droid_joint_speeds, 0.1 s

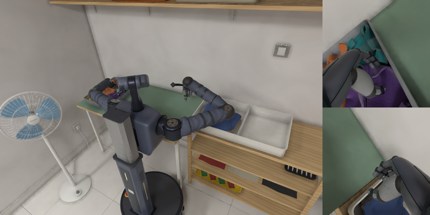R joints 94 44 -72 120 76 -81 48, 480 -89 1003, 0 0 -100, 87 49 0, 32, tips 15 24 124, 21 70 125, 4 70 125, -12 71 121, -28 72 109. L joints 69 77 -82 53 117 -47 -33, 529 658 789, -2 -8 -100, -100 -2 2, 52, tips 15 -13 124, 24 -80 125, 7 -80 125, -10 -40 66, -21 -39 60. Torso joints 582. Base. Camera -640 -687 1880, 64 48 -60, 54 -84 -9

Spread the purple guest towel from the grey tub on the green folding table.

[0.00, 0.00, 0.00, 0.00, 0.00, 0.00, 0.00, 0.67, 0.000, 0.000, 0.000, 0.000, 0.000, 0.000, 0.000, 0.000, 0.000, 0.000, 0.000, 0.000, 0.000, 0.000, 0.000, 0.05, -0.03, -0.02, -0.01, -0.10, -0.07, 0.04, 0.47, 0.000, 0.000, 0.000, 0.000, 0.000, 0.000, 0.000, 0.000, 0.000, 0.000, 0.000, 0.000, 0.000, 0.000, 0.000, 0.000, 0.000, 0.000, 0.00]
